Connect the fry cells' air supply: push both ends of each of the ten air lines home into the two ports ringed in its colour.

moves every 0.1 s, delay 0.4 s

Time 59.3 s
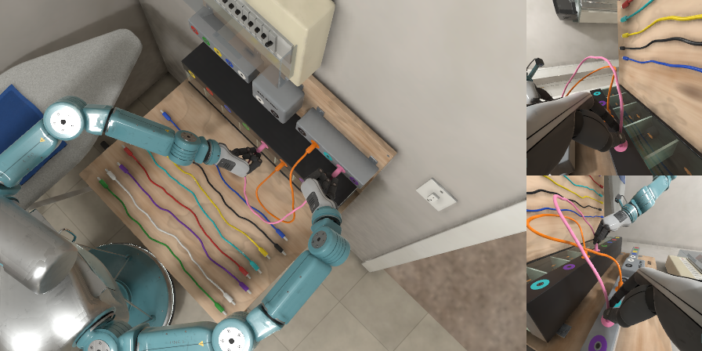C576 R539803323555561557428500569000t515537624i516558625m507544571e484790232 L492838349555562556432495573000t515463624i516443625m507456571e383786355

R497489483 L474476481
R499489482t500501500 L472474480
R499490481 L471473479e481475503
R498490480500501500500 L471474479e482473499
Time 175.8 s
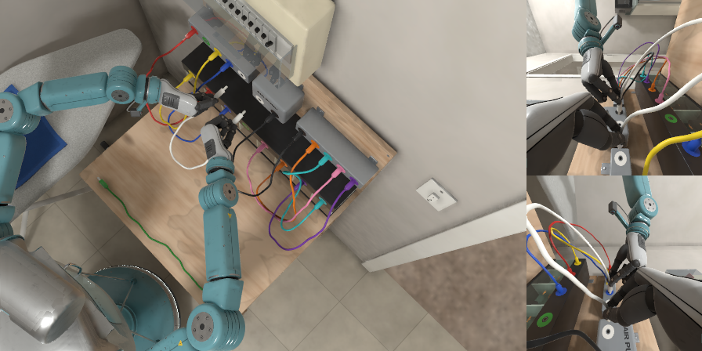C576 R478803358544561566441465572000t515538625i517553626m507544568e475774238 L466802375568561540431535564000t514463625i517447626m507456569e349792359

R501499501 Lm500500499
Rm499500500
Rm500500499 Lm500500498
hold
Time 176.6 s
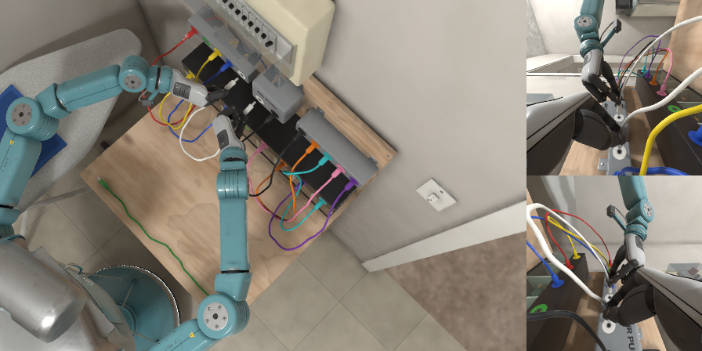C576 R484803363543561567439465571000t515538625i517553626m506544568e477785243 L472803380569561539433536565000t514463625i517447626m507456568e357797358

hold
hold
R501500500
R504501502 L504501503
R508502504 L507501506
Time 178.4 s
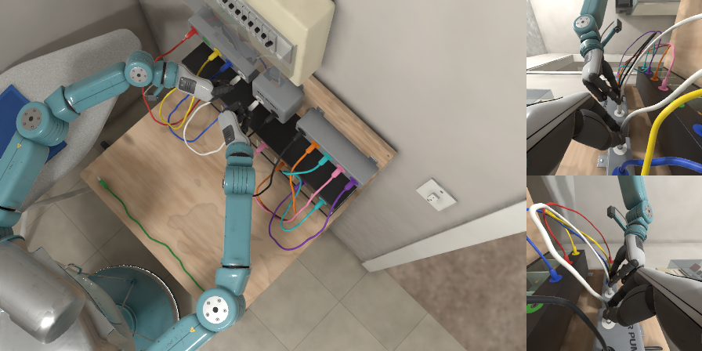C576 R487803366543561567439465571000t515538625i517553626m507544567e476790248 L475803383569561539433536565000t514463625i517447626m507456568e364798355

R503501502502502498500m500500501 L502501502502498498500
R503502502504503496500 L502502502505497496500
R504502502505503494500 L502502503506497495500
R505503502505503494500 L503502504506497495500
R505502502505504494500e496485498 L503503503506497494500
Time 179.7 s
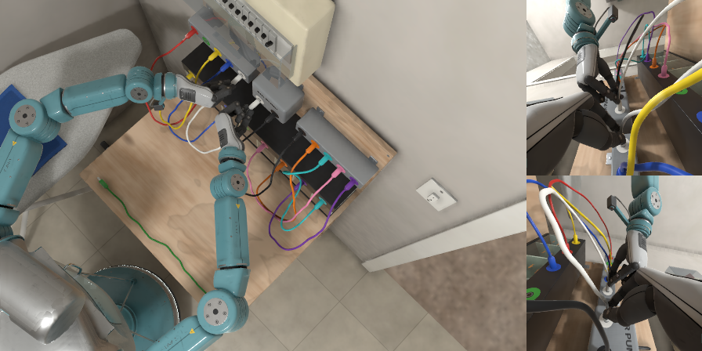C576 R487804367556544570439465571000t515538625i517553626m507544569e478791245 L476804384573542553433535565000t515463625i517447626m507456569e357801358

R516505506 L507505513
R516506507500502499500
L507506513
hold
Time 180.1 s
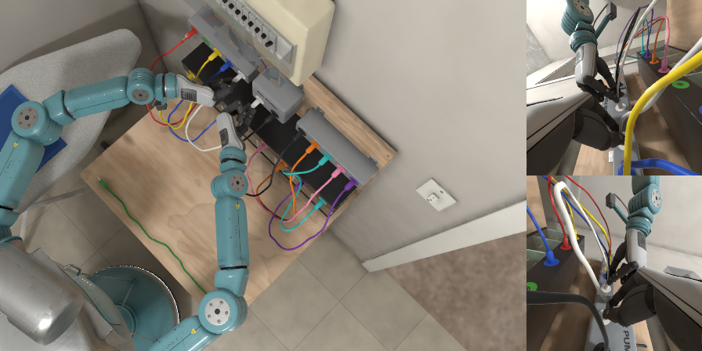C576 R489804368558541571439464570000t515538625i517553626m507544569e477793246 L477804385574539555433535565000t515464626i517447626m507456569e359803358

hold
R514505506499501501500 L506505511499499501500
R511505505497500502500 L505504510498500502500
R508504504496499503500 L504502507497501504500e505492498
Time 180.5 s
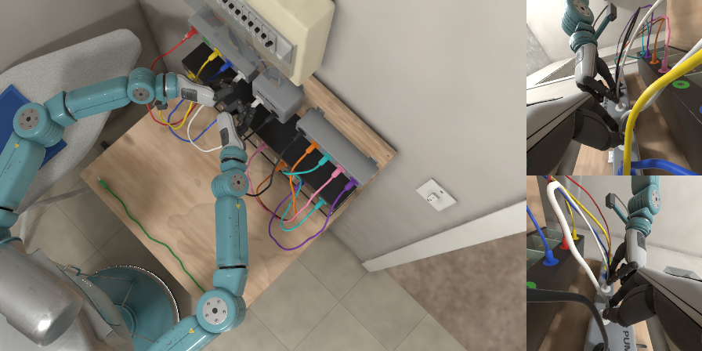C576 R489803368558541571439464570000t515538625i518553626m507544569e477792247 L477804385574539555433535566000t515464625i517447626m507456569e360804358

R503503503496498505500 L502501504496501505500
R502502501496498506500 L501500502495502505500
R501499500494498507500e463460513 L500499501493503506500
R500498499493497507500e471476513 L499498500492504507500
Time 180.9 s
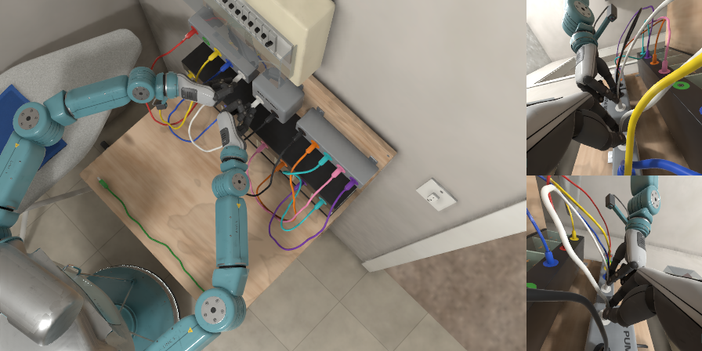C576 R489803368556543571439465571000t515538625i517553626m507544569e476789247 L477804385574541554433535565000t515464625i517447626m507456569e360803358

R499498499494497507500i501490497e486492508 L499498499494503506500
R499499499495498505500e496500504 L499499499496502504500
R499499499 L499499499
L499499498499501501500
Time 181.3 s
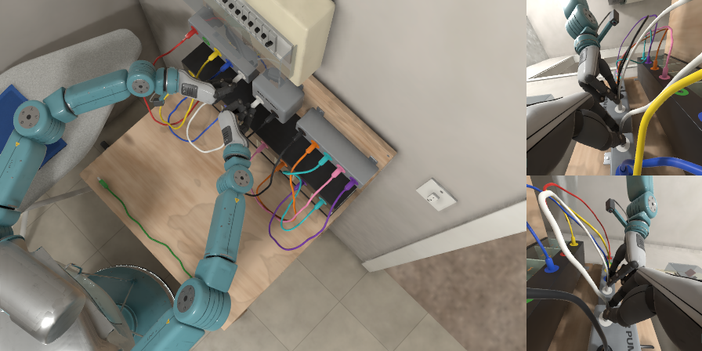C576 R488803368549553569439465571000t515538625i517553626m507544569e463771251 L477803385572552546432535565000t515463625i517447626m507456569e362799356

hold
hold
R499500500t501509497i501491497 L500499499
R500500500t501504498i500497498m500500502 L500499500t501495498i501504499m500500502
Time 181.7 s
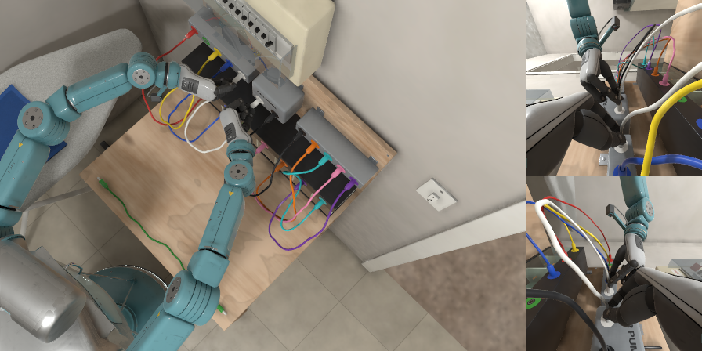C576 R488803368545560567439465571000t515538625i517553626m507544569e461771252 L477803385570558542432535565000t515463625i516447626m507456569e364798355

R500500500t500497499i499505499m500500504 L500500500t500502499i499495500m500500504
Rt501493500i499508499m500500504 Lt500505499i498491500m500500505
R498498497t501493500i499508499e506500495 L496498498t500505499i498487500
R497496492e508495489 L492496497i499492498
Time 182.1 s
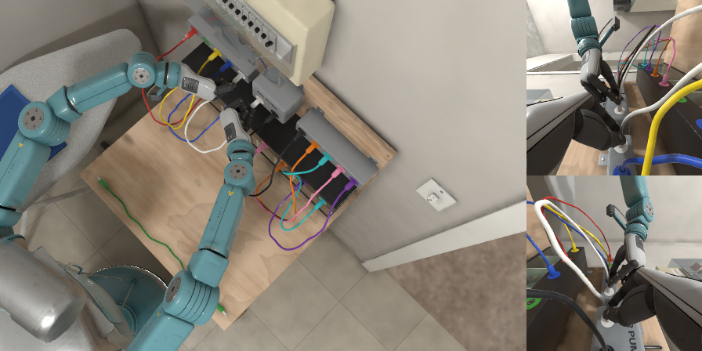C576 R488803368545560567439465571000t515538625i517554626m507544569e461771252 L477803385570558541433535565000t515463625i516447626m507456569e364798355

R497493483500500501500t500498500i500502500 L483493497i500497499
R496490474 L474490497
R494489466500501500500 L466489497500499500500
R492490462499502500500t500501500 L462491494500498501500
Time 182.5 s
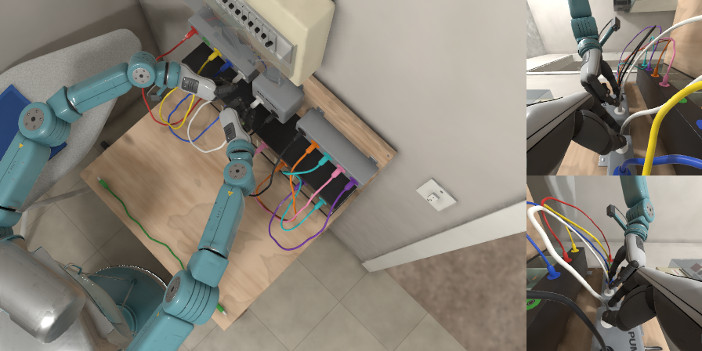C576 R488803367545560567439465571006t515532624i515561625m507544574e463770250 L476803384570558541433535565006t515468624i515439626m507456574e363797356

R484493463498505500500 L461494485500494502500e449478505
R475496465498508500500 L461496474500491503500
R470499467497510500500 L463498467500490503500
R470501470497510500500 L467501465499490503500
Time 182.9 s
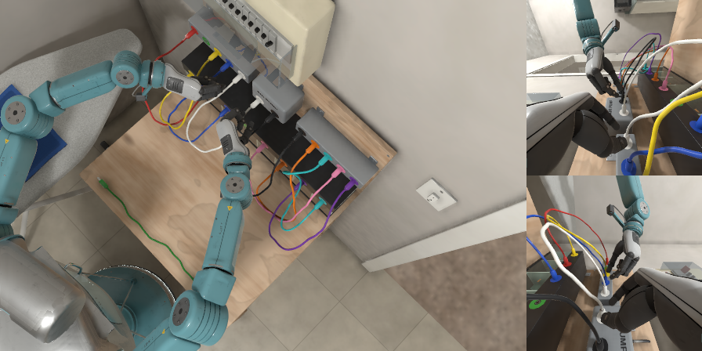C576 R486799355545560566440465572007t515531624i516562625m507544574e469763235 L464799383570558542432535564007t515469624i516438625m507456575e347795360

R468501472496511500500e500493483 L467502464499490504500e469483491
R466501470496512501500e503499487 L465502462499488504500
R471505469496513500500e504502492 L467504466499486503500
R480510471496514500500e504505500 L472509474499485503500
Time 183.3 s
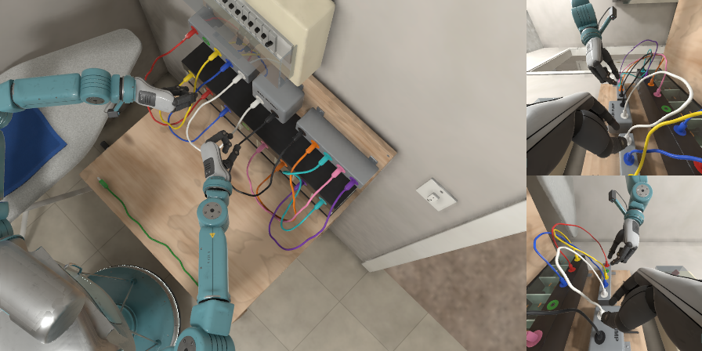C576 R478797342552561560448467578007t515531624i516562625m507544574e470758225 L450797374563560550424532557007t515469624i516438625m507456575e331783359

R492518476496516500500e502504506 L479518485499483504500
R503526480496518500500 L486525496500482505500
R509530482495518500500 L490529501500482505500
R511531483495518500500 L490530503500481504500
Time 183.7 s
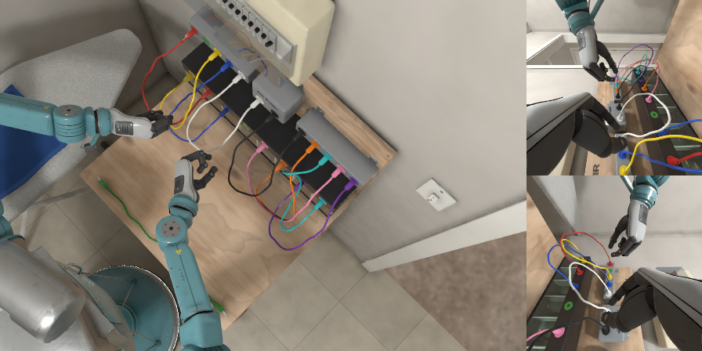C576 R465798329561564548462471588006t515532624i516562625m507544574e471757219 L435798359550563560414529542007t515469624i516438625m507456575e320779356

R512531483496518499500 L490531504500481504500
R512531483496518499500e493502520 L491531504500481505500
R512531483495518500500e493504521 L491531504500482505500
R512531482495518500500e495507521 L491531504501482504500
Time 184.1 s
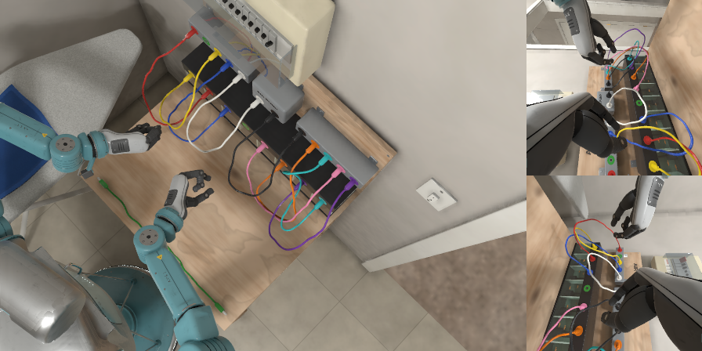C576 R465808318570566528485476596006t515532624i516562625m507544574e471758222 L427808356530565570405523519007t515469624i516438625m507456575e323778356

R512531483496518500500e495509522 L491532504500481504500
R512531483496518500500 L491531505500481505500
R512531483496518499500e503520521 L491530505500481505500e532505496
R512532482496518500500e508527519 L491531505500481504500e532503494
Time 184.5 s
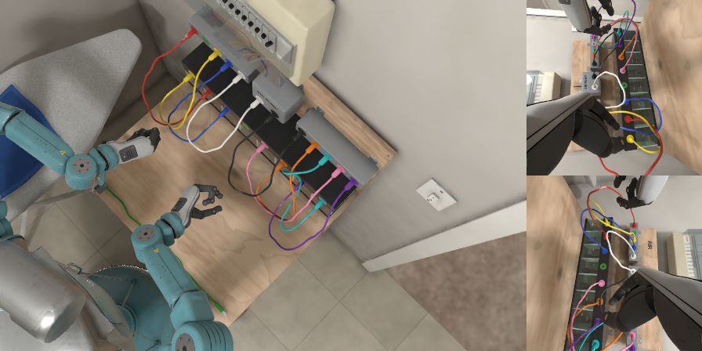C576 R470821310575567504510482598006t515532624i516562625m507544574e469760230 L422821358506566575402518492007t515469624i516438625m507456575e333778357

R513532482495518500500e506525518 L491531505500482504500e530507493
R513531482495518500500e503523517 L491530505501482504500
R512530483496518499500 L489531504500482505500
R511530482496517500500 L489531504500482504500
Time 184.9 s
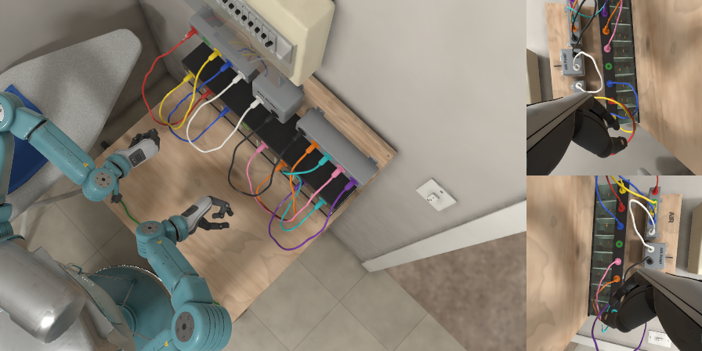C576 R476836301572566478539488591006t515532624i516562625m507544574e470768241 L416836360478566572408511462007t515469624i516438625m507456575e350781355

R504527481497514500500 L487526498500486503500
R495522478498509500500 L483521491500490502500e514506495
R489514480499505500500 L482514487500495501500e511492492
R488508485 L486508487500498501500e507491494
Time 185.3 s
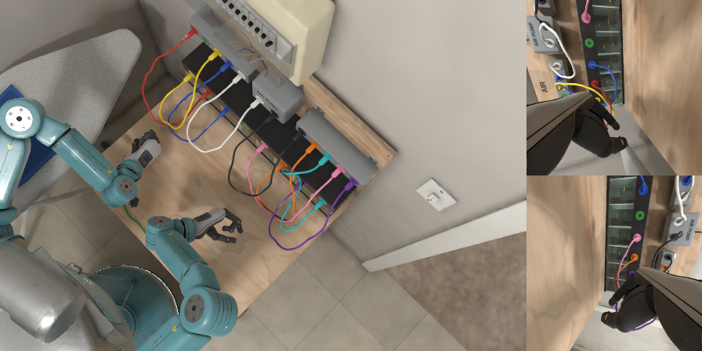C576 R480847293565564458559493580006t515532624i516562625m507544574e471776246 L412847362458563565419507442007t515469624i516438625m507456575e359785354

R491504492 L491503492
R496502497 L496502497
hold
hold
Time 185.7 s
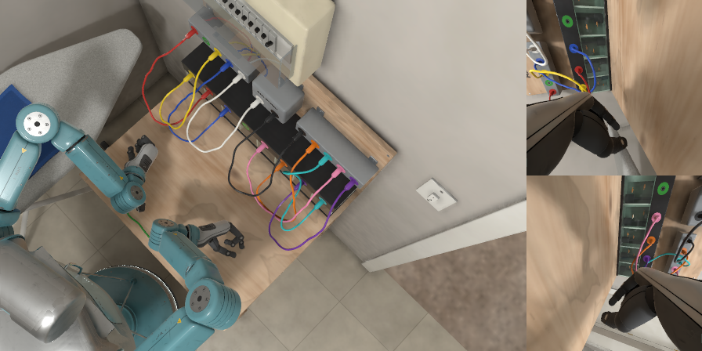C576 R479857284557562447571495571006t515532624i516562625m507544574e472782249 L404857358447562558429504430007t515469624i516438625m507456575e365788352

hold
B495499500
B483495499
B468490498
L499498497 B456487497
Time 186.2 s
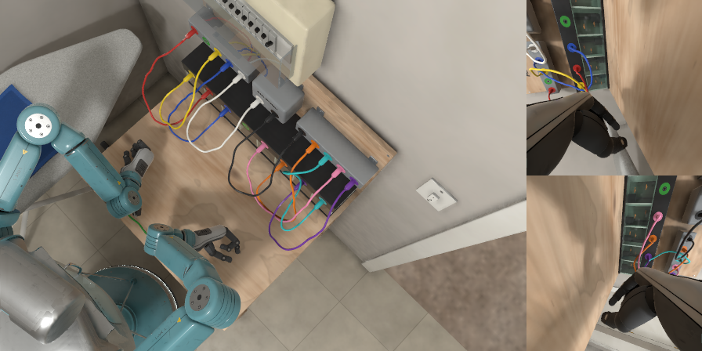C576 R477858282557562446571496571006t515532624i516562625m507544574e472783249 L403857356446562557429504429007t515469624i516438625m507456575e365788352

B450485497
B450485497
B455486498
B466490498
